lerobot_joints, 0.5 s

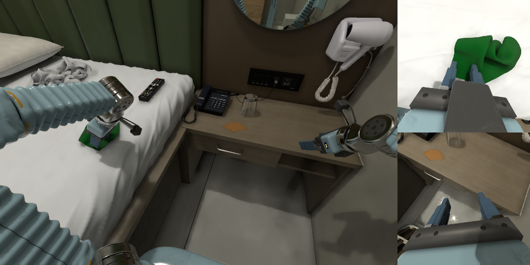R joints -14 8 -13 112 4 23 132, 570 -200 158, 61 28 -74, 58 -79 18, 66. L joints -36 -7 -43 117 -62 73 105, 370 470 156, 0 55 -84, 100 0 0, 34. Torso joints 183. Camera 51 26 592, 70 22 -68, 31 -95 0
{"right_j1.pos": -14.2, "right_j2.pos": 7.6, "right_j3.pos": -13.3, "right_j4.pos": 112.1, "right_j5.pos": 3.6, "right_j6.pos": 23.0, "right_j7.pos": 131.7, "right_grip.pos": 70, "left_j1.pos": -35.8, "left_j2.pos": -6.9, "left_j3.pos": -43.2, "left_j4.pos": 117.3, "left_j5.pos": -61.7, "left_j6.pos": 72.8, "left_j7.pos": 105.3, "left_grip.pos": 36, "t1.pos": 182.7}

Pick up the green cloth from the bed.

{"right_j1.pos": -14.2, "right_j2.pos": 7.6, "right_j3.pos": -13.3, "right_j4.pos": 112.1, "right_j5.pos": 3.6, "right_j6.pos": 23.1, "right_j7.pos": 131.7, "right_grip.pos": 70, "left_j1.pos": -35.8, "left_j2.pos": -6.8, "left_j3.pos": -43.2, "left_j4.pos": 117.4, "left_j5.pos": -61.7, "left_j6.pos": 72.7, "left_j7.pos": 105.3, "left_grip.pos": 15, "t1.pos": 182.6}
